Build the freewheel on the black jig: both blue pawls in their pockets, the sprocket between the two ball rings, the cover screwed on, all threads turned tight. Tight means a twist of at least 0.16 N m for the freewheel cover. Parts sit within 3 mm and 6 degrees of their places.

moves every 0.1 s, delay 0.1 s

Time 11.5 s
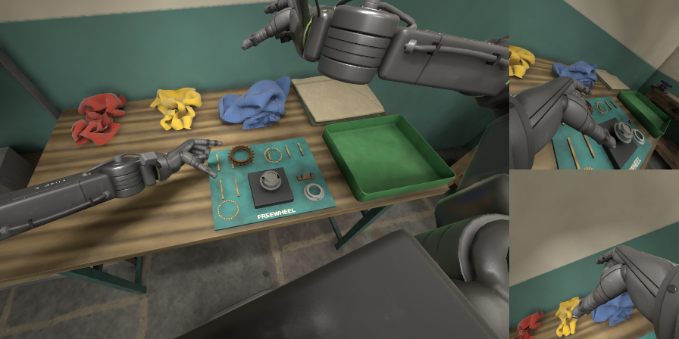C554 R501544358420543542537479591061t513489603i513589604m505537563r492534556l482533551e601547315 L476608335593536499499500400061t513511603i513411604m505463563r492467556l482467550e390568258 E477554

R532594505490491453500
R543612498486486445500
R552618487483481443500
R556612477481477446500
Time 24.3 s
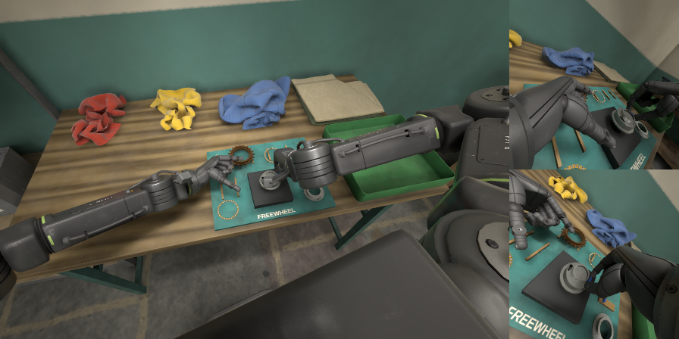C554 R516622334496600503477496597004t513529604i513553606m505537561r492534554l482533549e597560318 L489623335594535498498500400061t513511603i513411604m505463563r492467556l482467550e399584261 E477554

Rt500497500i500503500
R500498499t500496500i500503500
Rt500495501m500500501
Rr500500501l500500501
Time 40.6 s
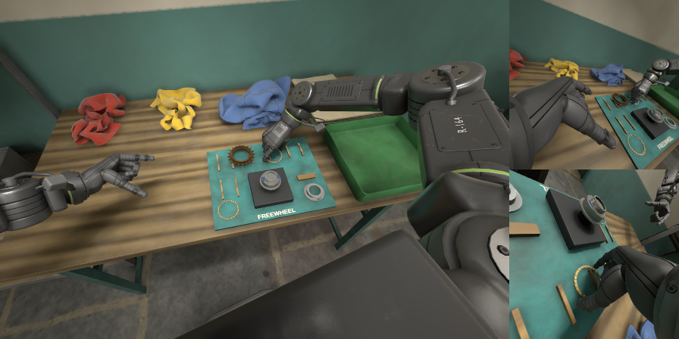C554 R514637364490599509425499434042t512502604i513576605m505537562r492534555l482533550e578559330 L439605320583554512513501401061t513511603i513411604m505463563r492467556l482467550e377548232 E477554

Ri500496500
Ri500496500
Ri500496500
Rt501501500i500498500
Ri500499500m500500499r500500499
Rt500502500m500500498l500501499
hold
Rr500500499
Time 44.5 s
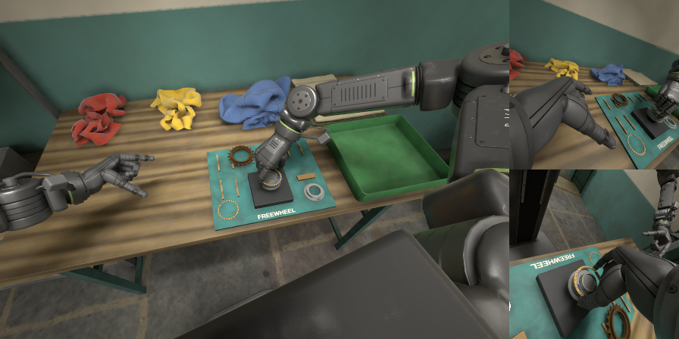C554 R510622332498600497425497434038t512504604i512572605m505537560r492534554l482533549e589549325 L439605320583554512513501401061t513511603i513411604m505463563r492467556l482467550e377548232 E477554

R501510499
R501509499e500509501
hold
hold
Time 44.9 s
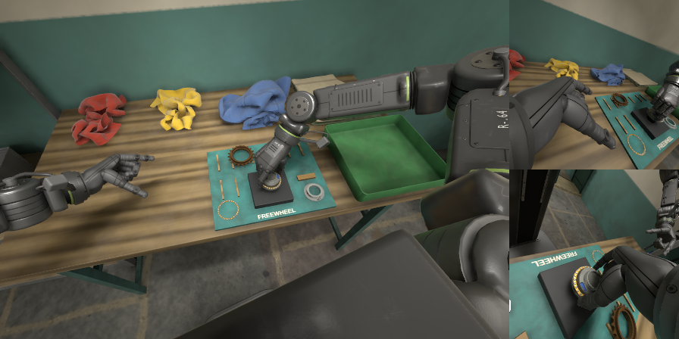C554 R510625332498600497425497434038t512504604i512572605m505537560r492534554l482533549e588550325 L439605320583554512513501401061t513511603i513411604m505463563r492467556l482467550e377548232 E477554

hold
hold
hold
Rt500501500i501499500
Rt500499500i500500501
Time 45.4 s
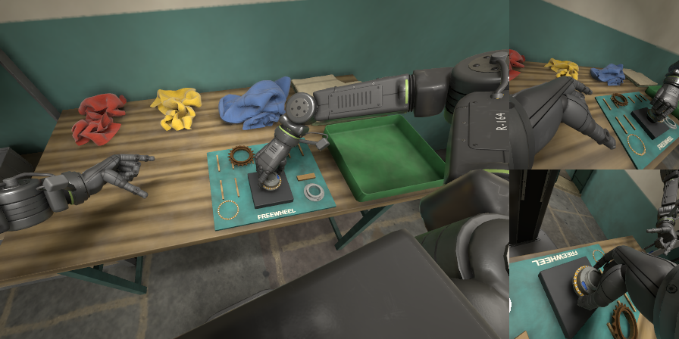C554 R511626333498600497425497434038t512504604i512572605m505537560r492534554l482533549e588551325 L439605320583554512513501401061t513511603i513411604m505463563r492467556l482467550e377548232 E477554

Ri500501500
Rt500498500i500502500
Rt500497500i500503499
Rt500496500i500505500
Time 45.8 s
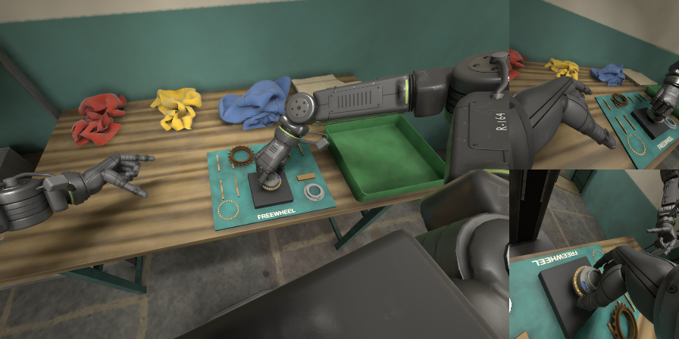C554 R511626333498600497425497434040t512503604i513574606m505537560r492534554l482533549e588551325 L439605320583554512513501401061t513511603i513411604m505463563r492467556l482467550e377548232 E477554

Ri500505500m500500501r500500501l500500501
Rm500500502
Rt501500500r500500502
Rr500500501l501499501
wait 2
R492499510t500494500i500506500
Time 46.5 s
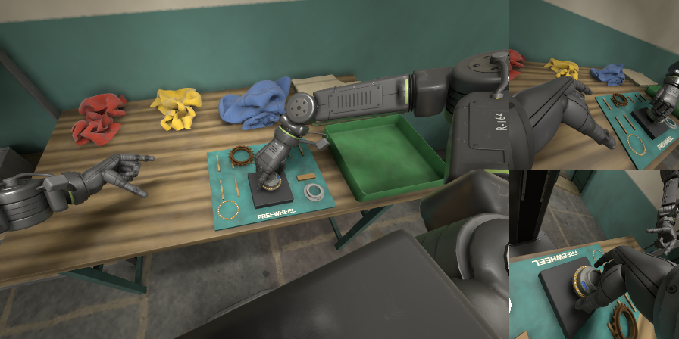C554 R511626333498600497425497434046t513499604i513579605m505537562r492534555l482533550e588551325 L439605320583554512513501401061t513511603i513411604m505463563r492467556l482467550e377548232 E477554

R482499523
R471499538501500500500
R464499548e451504524
R460499553502500499500
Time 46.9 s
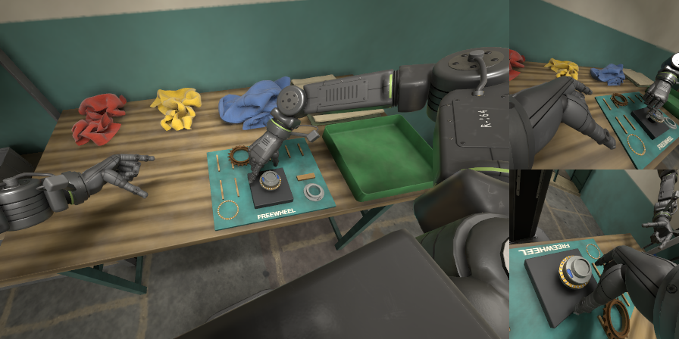C554 R503626342498600497425497434055t513493604i513584605m505537562r492534555l482533550e579553330 L439605320583554512513501401061t513511603i513411604m505463563r492467556l482467550e377548232 E477554

R459498553
R465498544
R474499532
R484499521
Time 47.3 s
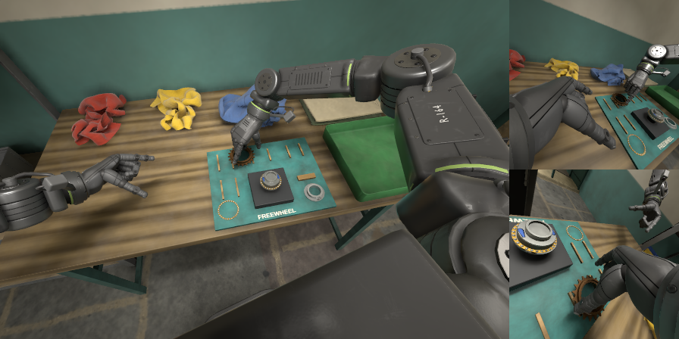C554 R493625356499600498425498434055t513494604i513584605m505537562r492534555l482533550e566554334 L439605320583554512513501401061t513511603i513411604m505463563r492467556l482467550e378548231 E477554

R491499513
R495499507
R497499503501499500500
hold
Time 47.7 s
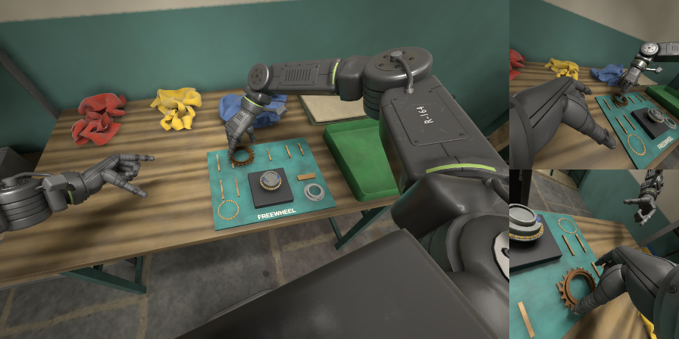C554 R489625360499600499425498434055t513494604i513584605m505537562r492534555l482533550e559556335 L439605320583554512513501401061t513511603i513411604m505463563r492467556l482467550e378548231 E477554

hold
R500499500
hold
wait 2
R501508500e497503499
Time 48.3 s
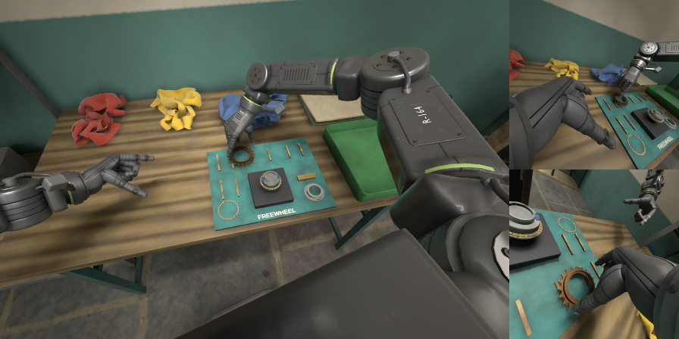C554 R489625361499600499426499433055t513494604i513584605m505537562r492534555l482533550e558556335 L439605320583554512513501401061t513511603i513411604m505463563r492467556l482467550e378548231 E477554

R501516500500501501500e493507501
R501519500e492510501
R501517499
R500512499
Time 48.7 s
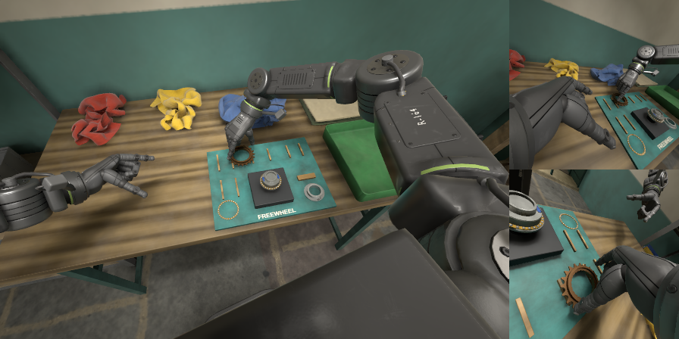C554 R489630361499600499425498434055t513494604i513584605m505537562r492534555l482533550e557558335 L439605320583554512513501401061t513511603i513411604m505463563r492467556l482467550e378548231 E477554

R501508499
hold
R501502499
hold
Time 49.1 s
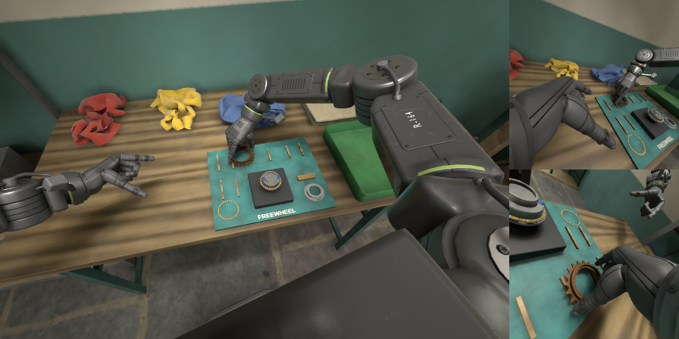C554 R489633361498600499425498434055t513494604i513584605m505537562r492534555l482533550e556560335 L439605320583554512513501401061t513511603i513411604m505463563r492467556l482467550e378548231 E477554

hold
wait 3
Rt500506500i500496500
Ri500496500
Rt500505500i500498500
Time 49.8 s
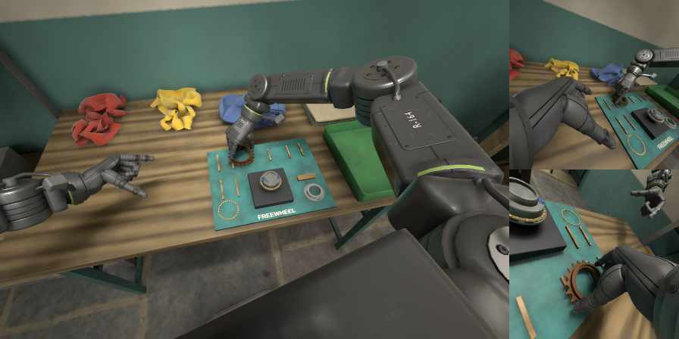C554 R489633361498600499425498434048t513498604i513579607m505537562r492534555l482533550e556560335 L439605320583554512513501401061t513511603i513411604m505463563r492467556l482467550e378548231 E477554

R500500499t500505500i500502499
Rt500506500i500507498
Rt500503500
Rt500505501i500501500
Rt500508501i500495501m500500498r500500498l500500498
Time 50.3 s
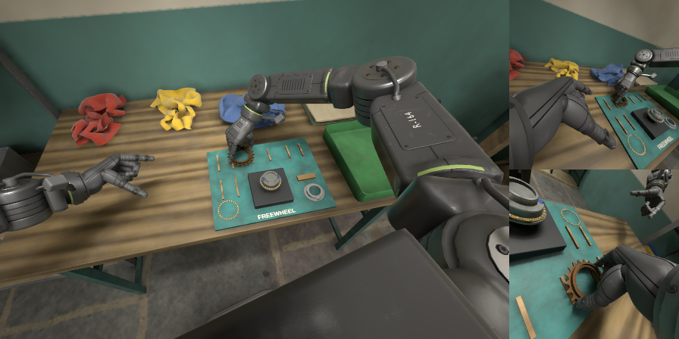C554 R488633361498600499425498434044t513502604i513581606m505537562r492534555l482533550e556560335 L439605320583554512513501401061t513511603i513411604m505463563r492467556l482467550e377548231 E477554

Rt500512501i500491502m500500497
Rr500500497l501500498
Ri500491501m500500497l501500498
Rr500500498
Rm500500497r500500498l500500498
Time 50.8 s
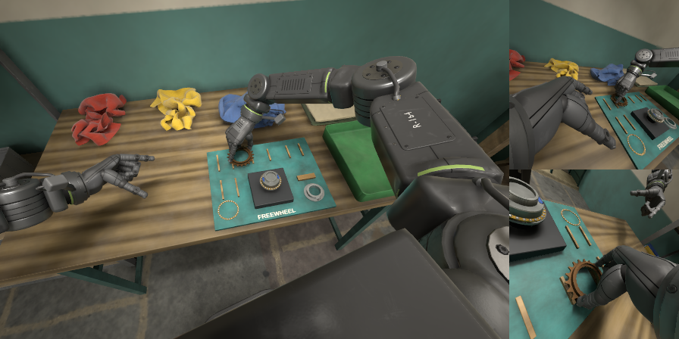C554 R488633361499600499425498434042t513504605i513580607m506537559r492534552l483533548e556560335 L439605320583554512513501401061t513511603i513411604m505463563r492467556l482467550e377548232 E477554

Rr500500498l500500498
hold
Rm500500498r500500498l500500498
hold
R501499499
R501498499m500501498r500501499l500501499
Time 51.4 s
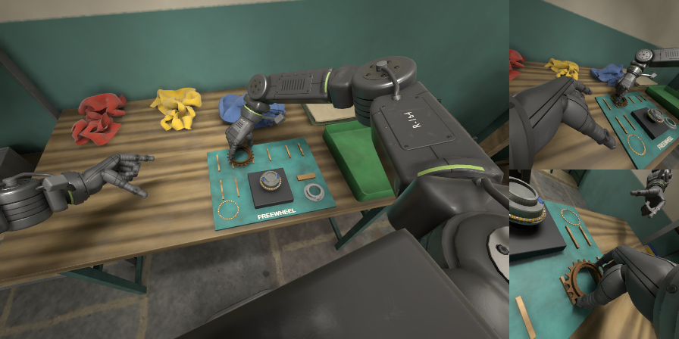C554 R488633361499600499425498434042t513504605i513579606m506537555r492533549l482533544e556560335 L439605320583554512513501401061t513511603i513411604m505463563r492467556l482467550e377548232 E477554

R501492499
R501481499
R502468497
R505456493r499501499l500501499
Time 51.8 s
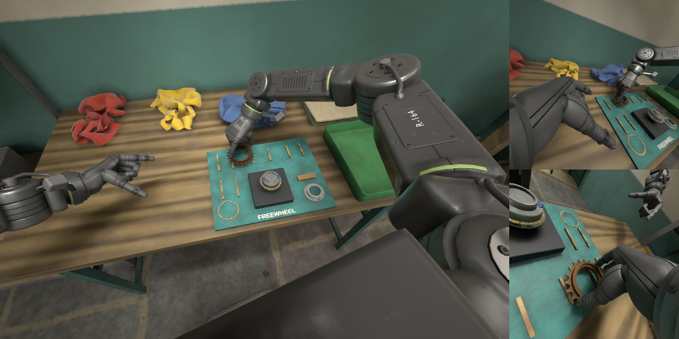C555 R489630361498600499425498434042t512504605i513579606m506538553r492534548l482534543e557559335 L439605319583554512513501401061t513511603i513411604m505463563r492467556l482467550e378548231 E477554

R512455483e525472496 Le500500501
R522464470e536473492
R530477459
R535488452
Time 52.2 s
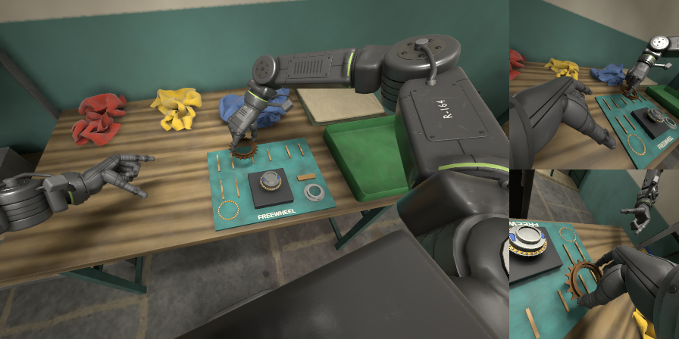C554 R493618356498600500425499434042t512504605i512579606m506538553r491535547l482535543e565551334 L439605319583554512513501401061t513511603i513411604m505463563r492467556l482467550e378548231 E477554

R537494449
R536497449e547496478
R532498455e540497479
R524499465e530499483
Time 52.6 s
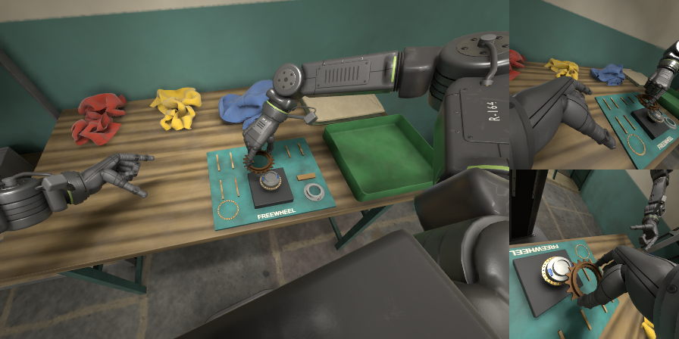C554 R504615341498600500425499434042t512504605i512579606m506538553r491535547l482535543e581547328 L439605320583554512513501401061t513511603i513411604m505463563r492467556l482467550e377548231 E477554

R517499476e519499488
R510500485
R507499491
R504499494
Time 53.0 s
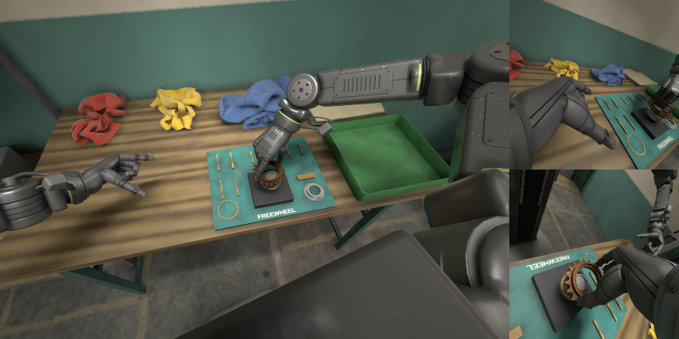C554 R510615334498600499425498434042t512504605i512580606m506538553r491535547l482535543e589546324 L439604320583554512513501401061t513511603i513411604m505463563r492467556l482467550e377548232 E477554

hold
hold
hold
hold
hold
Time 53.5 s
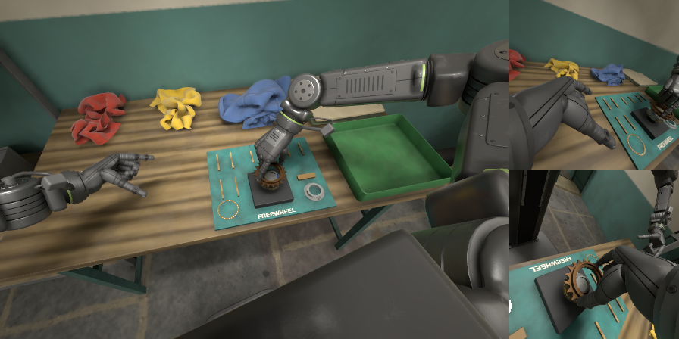C554 R510615333498600499425498434042t512504605i512580606m506538553r491535547l482535543e591546323 L439604320583554512513501401061t513511603i513411604m505463563r492467556l482467550e377547231 E477554

hold
R501502499501500499500
R502505500502500498500
R502508500502500498500
R502510500
R501512499
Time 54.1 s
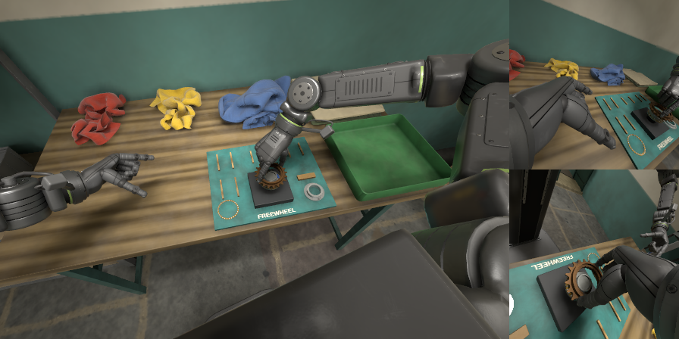C554 R511617333500600500425500434042t512504605i512580606m506538553r491535547l482535543e590547324 L439604320583554512513501401061t513511603i513411604m505463563r492467556l482467550e377548231 E477554

R500512499
R500511499
R500509499
hold
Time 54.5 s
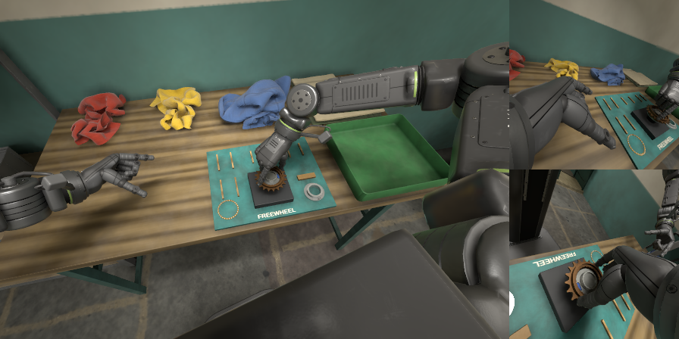C554 R511621333500600501425501434042t512504605i512580606m506538553r491535547l482535543e589548324 L439604320583554512513501401061t513511603i513411604m505463563r492467556l482467550e377547231 E477554

R500502499
hold
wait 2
R501500499t501505500i500495501
Rt500499500i500499500
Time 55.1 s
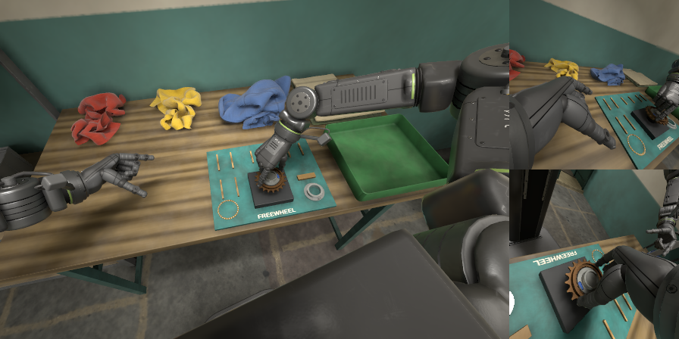C554 R511622333500600501425501434042t512504605i512580606m506538553r491535547l482535543e589549324 L439604320583554512513501401061t513511603i513411604m505463563r492467556l482467550e377548232 E477554

R501499499i500501500
R500498499
R500496499
R500494499
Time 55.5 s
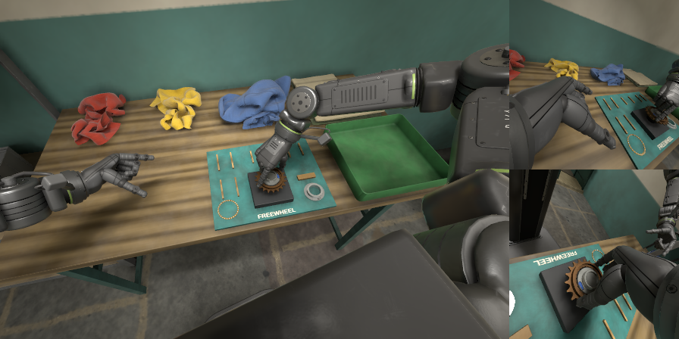C554 R511622333500600501425501434045t512503605i512582606m506538553r491535547l482535543e589549324 L439604320583554512513501401061t513511603i513411604m505463563r492467556l482467550e377548232 E477554

R500492499
R500492499
R500494499t500496500m500499503r500500501l500499502
R501496499t500494500m500499506r500499505l500499504
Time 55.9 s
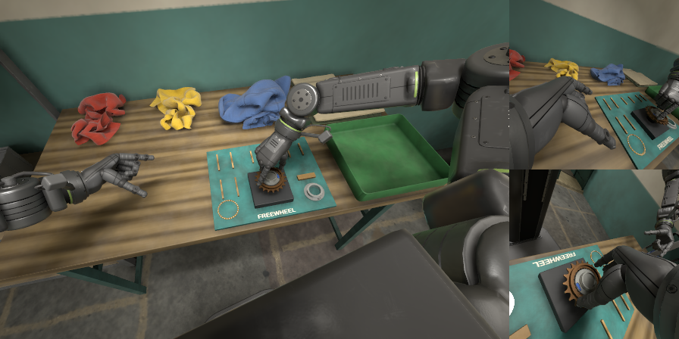C554 R511620333500600501425501434044t512503605i512581606m506538553r491535547l482535543e590548324 L439604320583554512513501401061t513511603i513411604m505463563r492467556l482467550e377548232 E477554

Ri500501499m500498506
Rt500497499m500500505
R500499499m500500504r500500502l501499503
Rr500500502
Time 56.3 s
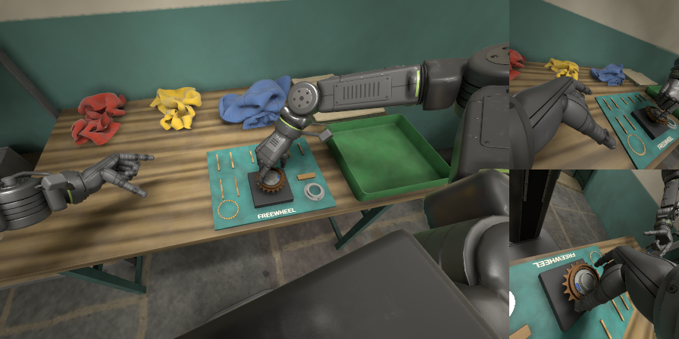C554 R511619333500600501425501434049t512497605i512582605m506537561r491534552l482533547e590548324 L439604320583554512513501401061t513511603i513411604m505463563r492467556l482467550e377548232 E477554

Rt500499500i500501500
Rr500500502l500500501
Rl500500501
hold
Rt500498500i500502500
Rt500496499i500504499
Rt500495499i500505499
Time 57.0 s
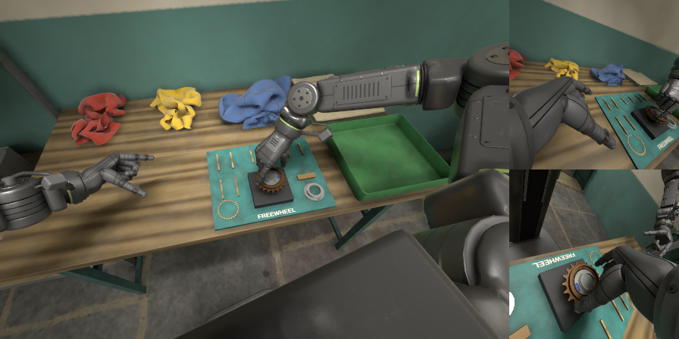C554 R511619333500600501425501434053t512495605i512584605m506537562r491534555l482532550e590548324 L439604320583554512513501401061t513511603i513411604m505463563r492467556l482467550e377548232 E477554

Rt500495499i500504499
hold
hold
hold
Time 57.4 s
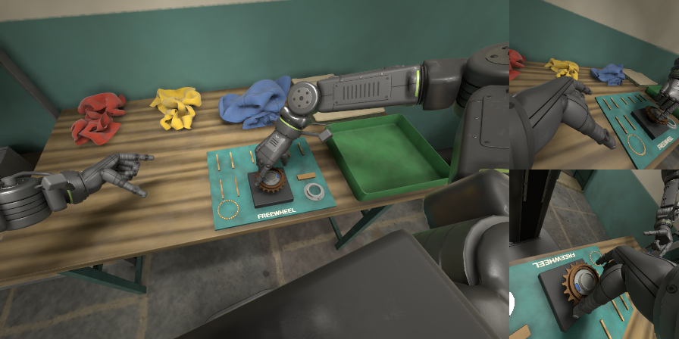C554 R511619333500600501425501434060t512490603i512588604m506537562r491534555l482532550e590548324 L439604320583554512513501401061t513511603i513411604m505463563r492467556l482467550e377548232 E477554

hold
hold
R487500494500489500500t500507502i500493502
R473500489500476500500t500510499i500488497e462498522
R456501483500461500500t500513494i500485490e436499532
